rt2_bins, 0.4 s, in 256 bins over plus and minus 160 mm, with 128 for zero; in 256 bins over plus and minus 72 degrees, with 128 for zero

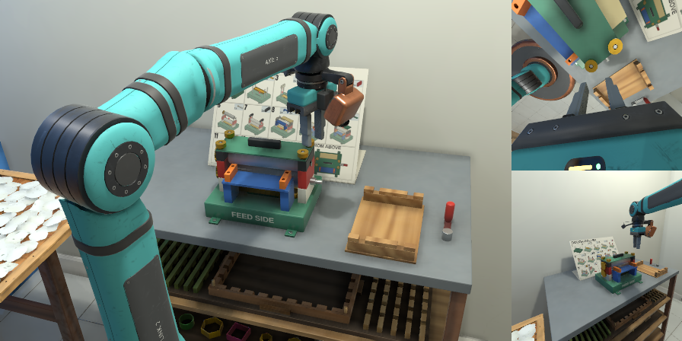R 472 -299 220, -2 -1 -100, 70 -72 0, 32. Base. Camera -545 -185 737, 86 1 -50, -2 -100 -5

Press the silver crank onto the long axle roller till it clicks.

0 95 76 127 121 135 170 166 128 128 128
